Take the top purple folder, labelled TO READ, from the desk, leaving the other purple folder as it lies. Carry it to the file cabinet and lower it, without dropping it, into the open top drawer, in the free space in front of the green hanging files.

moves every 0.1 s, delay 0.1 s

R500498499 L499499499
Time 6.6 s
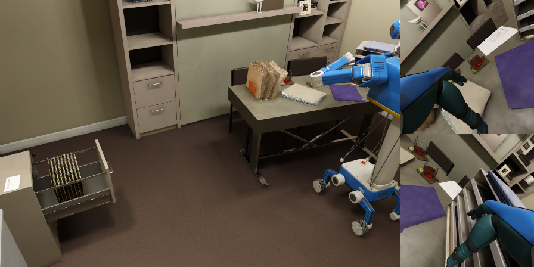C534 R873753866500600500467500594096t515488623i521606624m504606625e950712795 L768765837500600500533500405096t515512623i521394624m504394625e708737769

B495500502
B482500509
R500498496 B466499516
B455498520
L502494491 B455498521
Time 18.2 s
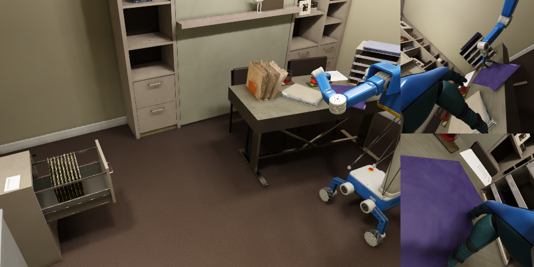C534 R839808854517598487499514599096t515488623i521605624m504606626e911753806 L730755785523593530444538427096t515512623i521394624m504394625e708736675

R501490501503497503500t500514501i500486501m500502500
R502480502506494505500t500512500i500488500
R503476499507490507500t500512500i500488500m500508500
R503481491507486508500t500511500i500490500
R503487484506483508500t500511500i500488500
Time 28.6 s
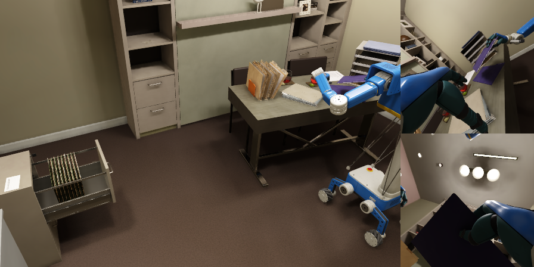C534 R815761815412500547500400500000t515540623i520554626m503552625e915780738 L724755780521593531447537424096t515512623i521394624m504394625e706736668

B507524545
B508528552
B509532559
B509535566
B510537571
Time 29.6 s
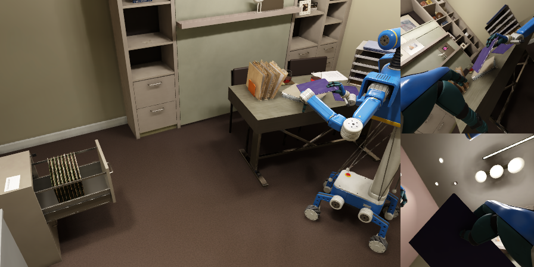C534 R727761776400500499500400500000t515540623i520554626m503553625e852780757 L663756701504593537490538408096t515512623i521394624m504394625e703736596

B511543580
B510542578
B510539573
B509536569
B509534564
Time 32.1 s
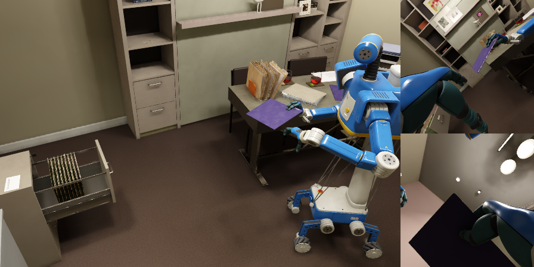C534 R638761701413500451500400500000t515540623i520554626m503553625e758780744 L619755604486593535536538415096t515512623i521394624m504394625e704736531

B547505501
B552506501
Rt498521491i499479489m501491495 B554506501
B557506501
B559506501
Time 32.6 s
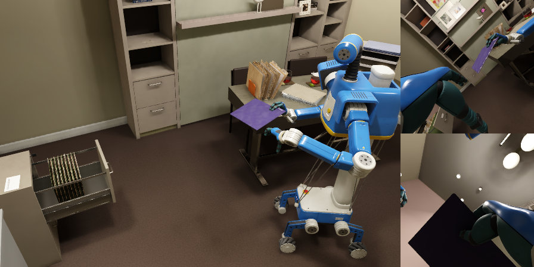C534 R610761700413500451500400500000t514539623i521553625m503553625e729780744 L591755604485593535536538415096t515512623i521394624m504394625e675736531

B560507502
Rt499523490i498481491 B563508502
B565508501
B568508501
B569508502
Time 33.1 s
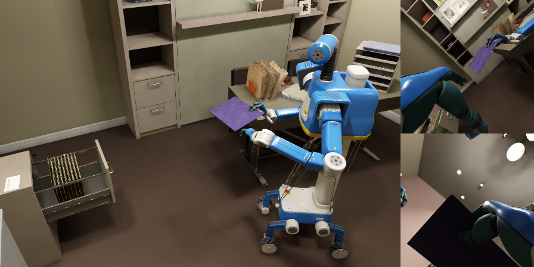C534 R578761699413500450500400500000t514539624i522552625m503553625e701780744 L560755603485593535536538415096t515512623i521394624m504394625e648736530

B570508502
B572508502
B573508502
B574508502
B574508502
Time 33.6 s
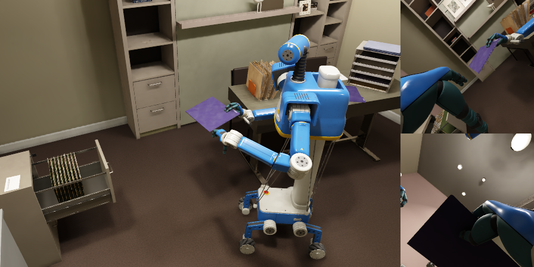C534 R534761698414500450500400500000t514539624i522552625m503553625e653780743 L516756601485593535537538415096t515512623i521394624m504394625e603736529

B576509502
Rt500523490m502490494 B576509502
B576509501
B575508501
B575508502
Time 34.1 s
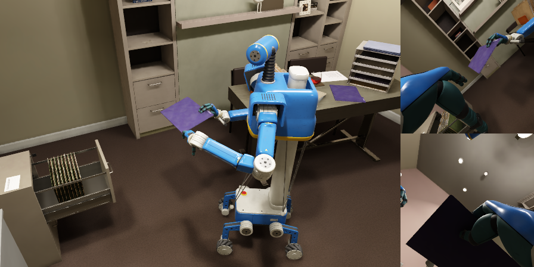C534 R496761696414500449500400500000t514539624i522552625m505553625e619780743 L479756600485593534538538415096t515512623i521394624m504394625e570736528

B574508502
B575509502
B572508502
Rt501523490 B572508502
B570508502
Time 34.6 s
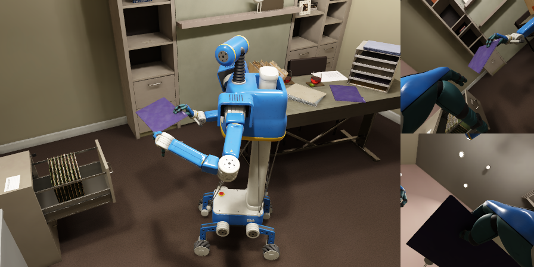C534 R455761695414500448500400500000t514539624i522552625m505553625e578780742 L439756598485593534538538416096t515512623i521394624m504394625e530736527

B569508501
B568508501
B566508502
B564507502
B563507501
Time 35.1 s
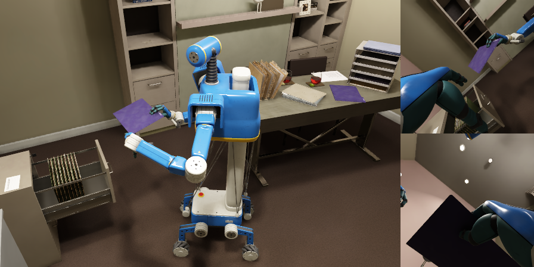C534 R418761693415500448500400500000t515539624i522552625m505553625e540780740 L402756596484593534539538416096t515512623i521394624m504394625e493736525

B560507501
B557507502
Rt502523490 B553506502
B552506501
B548505501
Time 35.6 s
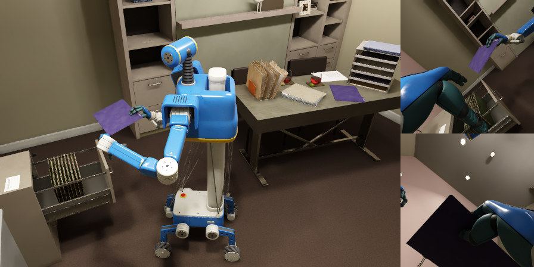C534 R384761690415500447500400500000t515539624i522552625m505553625e501780739 L368756593484593534539538416096t515512623i521394624m504394625e456736524

B546505501
B542505501
B538504501
B536504501
B531504501
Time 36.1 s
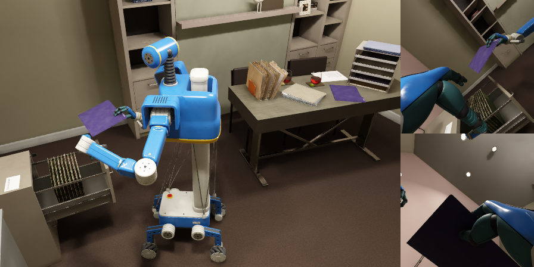C534 R362761689415500447500400500000t515539624i522552625m505553625e482780738 L347756592484593534540538416096t515512623i521394624m504394625e437736523

B528503501
B525502500
B521502500
B517502500
B513502501
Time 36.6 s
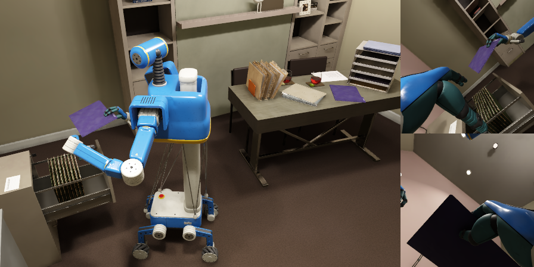C534 R348761688415500447500400500000t515539624i522552625m505553625e465780737 L333756591484593534540538416096t515512623i521394624m504394625e421736522

Rt503523490 B510501501
B506501500
hold
hold
hold
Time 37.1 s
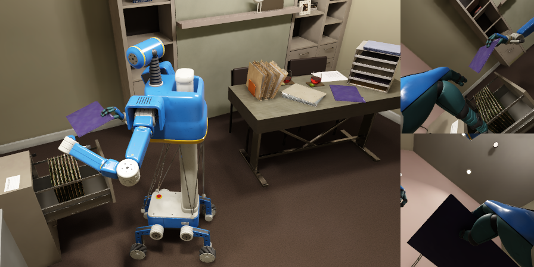C534 R345761688415500447500400500000t516539624i522552625m505553625e462780737 L330756591484593534540538416096t515512623i521394624m504394625e418736522

R501498500500500499500
R498499499500499498500
R495498497500497493500
R491497494500496488500
R488495492500495484500
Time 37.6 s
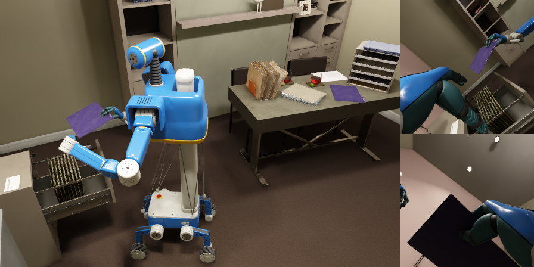C534 R343761687417506445493400500000t516539624i522552625m505553625e461780739 L330756591484593534540538416096t515512623i521394624m504394625e418736522

R487496491501494482500
R486496490503494482500
R485496489505494482500
R486497489506494483500
R486498489508495483500
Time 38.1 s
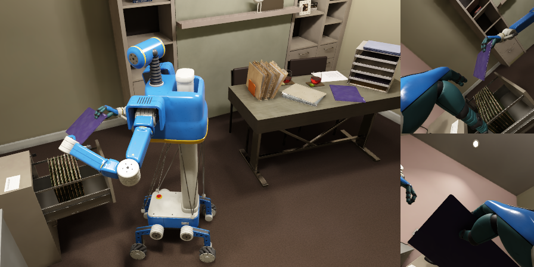C534 R336760680431536438460409492000t516539624i522552625m505553625e448774755 L330755591484593534540538416096t515512623i521394624m504394625e418736522

R486499489509496483500
R485499489510497484500
R485500488511498484500
R485501488512499484500
R485503487513500485500
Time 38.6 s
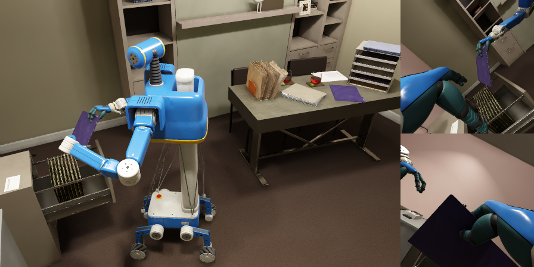C534 R328762674448564443437427475000t516539624i522552625m505553625e425763767 L330755591484593534540538416096t515512623i521394624m504394625e418736522

R485504488513501485500
R485505487512503485500
R486506487512504485500
R486507487513505486500
R486507487513506487500t504523489i497481490e454489480
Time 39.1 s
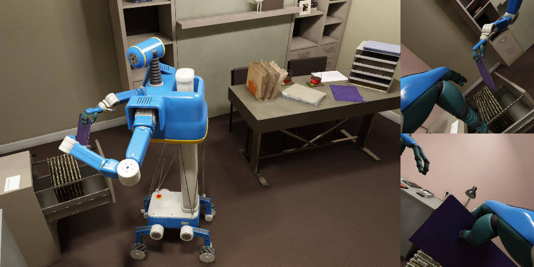C534 R322766669464584460421449466000t516539624i522552625m505553625e406756766 L330755591484593534540538416096t515512623i521394624m504394625e418736522

R487507487513508487500e456491475
R487508488514509488500
R488508488514510489500
R488508488513510489500
R489508489512510490500
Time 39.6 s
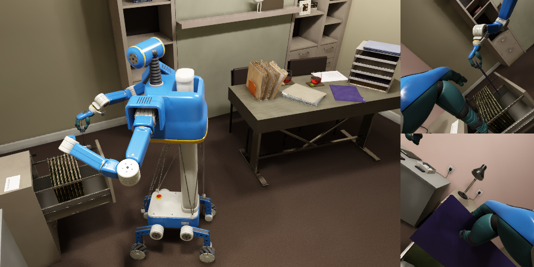C534 R314772663481597487407478471000t516538623i522552625m505553625e381752750 L330756591484593534540538416096t515512623i521394624m504394625e419736522

R490507491511509492500
R494504495508507495500
R498501498504504498500
hold
hold
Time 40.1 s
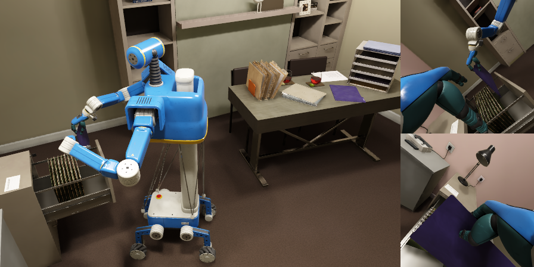C534 R312775661489599500403489479000t516538623i522552625m505553625e374750741 L330756591484593534540538416096t515512623i521394624m504394625e419736522

hold
hold
R501498501501500500500
hold
R501499500
R500501501
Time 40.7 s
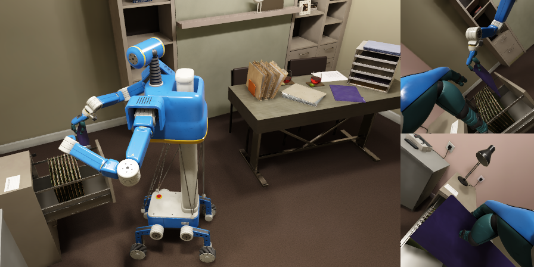C534 R312775661489599501403489479000t516538623i522552625m505553625e374750741 L330756591484593534540538416096t515512623i521394624m504394625e419736522

R500508501501502502500
R499519502502505504500
R499532502502505504500
R499541502502504503500
R500547501501502501500e512516496
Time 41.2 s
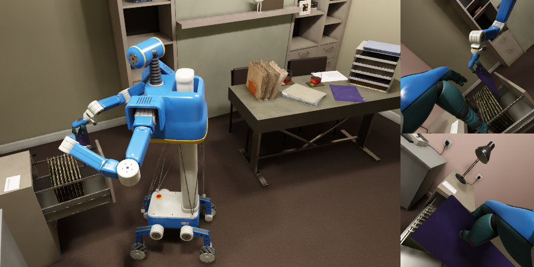C534 R310785661485599504402486484000t516538623i522552625m505553625e377755739 L330756591484593534540538416096t515512623i521394624m504394625e419736522

R501549501500502500500e512516496
R501550501e512516495
R500549500500501500500e512517492
R500551500500502500500e512516489
R500551501e511516488
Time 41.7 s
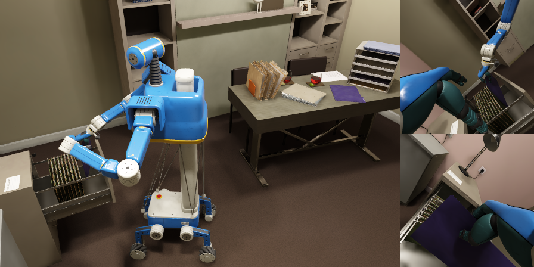C534 R310810661485599505402486486000t516538623i522552625m505553625e383763736 L330755591484593534540538416096t515512623i521394624m504394625e419736522

R500549500500502501500e510515486
R500550501500502501500e509515484
R500550500500502500500e509513481
R500550500500502500500e508513479
R500547500e507511477
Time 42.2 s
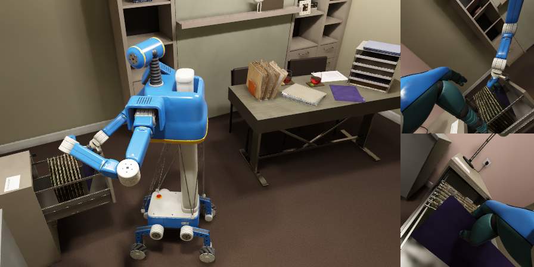C534 R309837661486599505401486490000t516538623i522552625m505553625e388771727 L330755591484593534540538416096t515512623i521394624m504394625e418736522

R502545501500502501500e506510477
R502538501
R503528501500501501500
R503519501500501501500
R503513501
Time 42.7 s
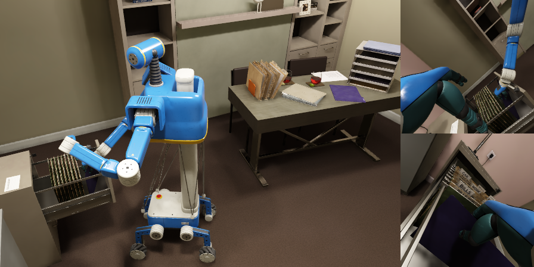C534 R310855661485599506401485492000t516538623i522552625m505553625e390774719 L330756591484593534540538416096t515512623i521394624m504394625e418736522

R501508501
hold
R501500501
hold
hold
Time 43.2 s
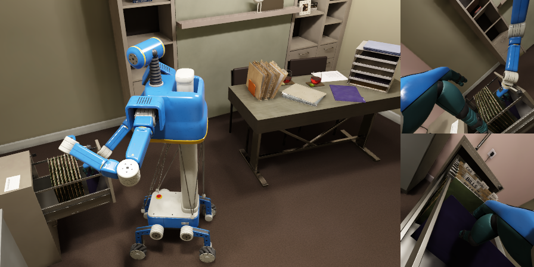C534 R310860661485599506401485493000t516538623i522552625m505553625e391775716 L330756591484593534540538416096t515512623i521394624m504394625e418736522

hold
R500498500
Rt504524490i498483491m499489494
R499498500
R500498500
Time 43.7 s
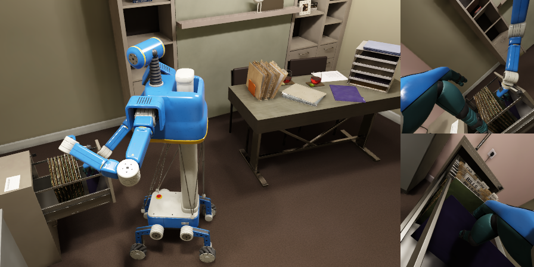C534 R310860661485599506401485493000t516538623i521552625m503552624e391775716 L330756591484593534540538416096t515512623i521394624m504394625e418736522

Rm502492495
hold
hold
Rt502513496i500491497m500496498
Rt499500500i500499500m499500500
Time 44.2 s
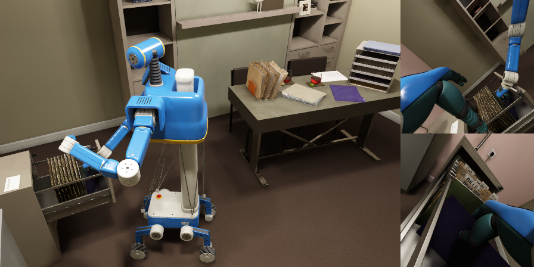C534 R310860661485599506401485493000t516538624i520552625m504551624e390775715 L330756591484593534540538416096t515512623i521394624m504394625e418736522

Rt500498500i500502500m499502500
Rt500496500i500504500m499504500
Rt500490499i500510499m499515501
Rt500478500i500523500m500524500
Rt499470501i500529501m501527501
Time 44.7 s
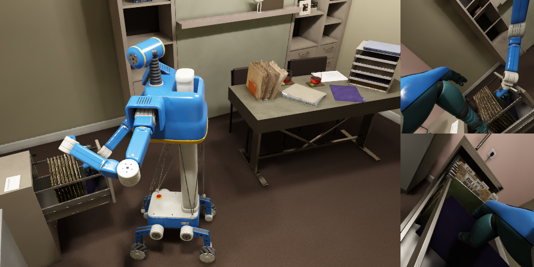C534 R310860661485599506401485493017t516529624i521560625m502562625e390775715 L330756591484593534540538416096t515512623i521394624m504394625e418736522

Rt500469501i500536501m502528501
Rt500473498i500529499m501528500
Rm501521499
Ri500507498
hold
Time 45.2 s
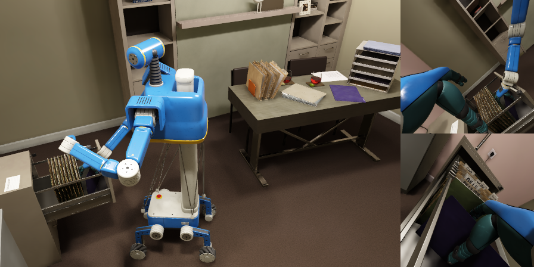C534 R310860661485599506401485493096t515491624i521603625m503602626e390775715 L330756591484593534540538416096t515512623i521394624m504394625e418736522

hold
hold
hold
hold
hold
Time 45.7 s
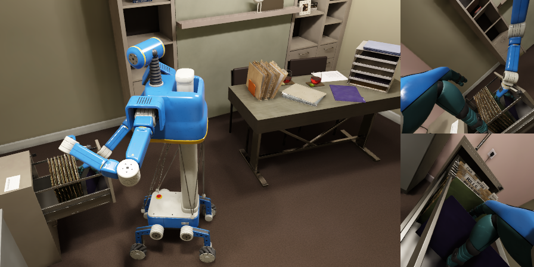C534 R310860661485599506401485493096t515488623i521606624m504606625e390775715 L330755591484593534540538416096t515512623i521394624m504394625e418736522

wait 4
R501497500
R501491500
R501483501
R500476502
R500472502
R501468500e496494517
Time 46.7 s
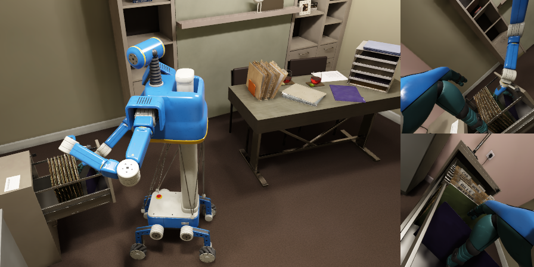C534 R310851661484599506401485493096t516488623i521606624m504606625e390774721 L330755591484593534540538416096t515512623i521394624m504394625e418736522

R502463500e495492518
R503457501e495491519
R504452501e495491519
R508450501e496491519
R513449501e498492518
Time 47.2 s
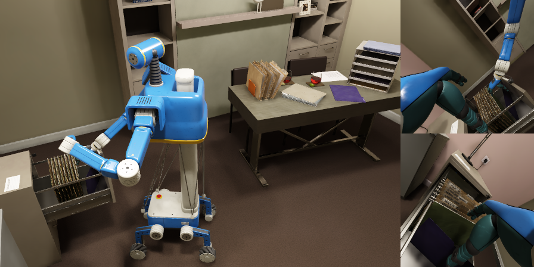C534 R312830661484599506401485493096t516488623i521606624m504606625e388770730 L330756591484593534540538416096t515512623i521394624m504394625e418736522

R519451502e500493517
R523453502e500494516
R524456502500500500500e500494513
R523458501e499494510
R518467501
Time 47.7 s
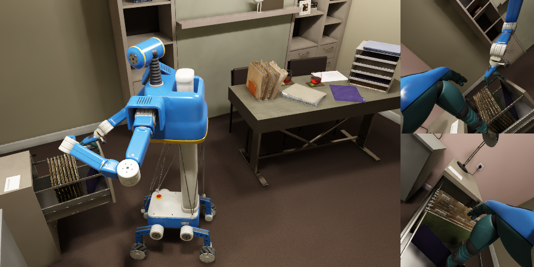C534 R321809662484599506401484493096t516488623i521606624m504606625e389768737 L330755591484593534540538416096t515512623i521394624m504394625e418736522

R511480501
R505491501
hold
hold
hold
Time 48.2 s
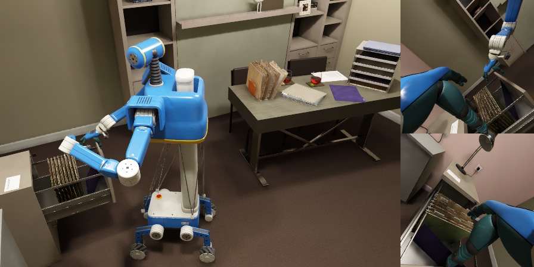C534 R325802662484599506401485493096t516488623i521606624m504606625e388766739 L330756591484593534540538416096t515512623i521394624m504394625e418736522

hold
hold
hold
hold
hold
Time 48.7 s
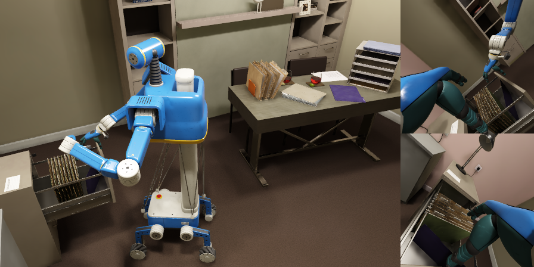C534 R325802662484599506401485493096t516488623i521606624m504606625e388766739 L330756591484593534540538416096t515512623i521394624m504394625e418736522

hold
hold
hold
hold
hold
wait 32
done
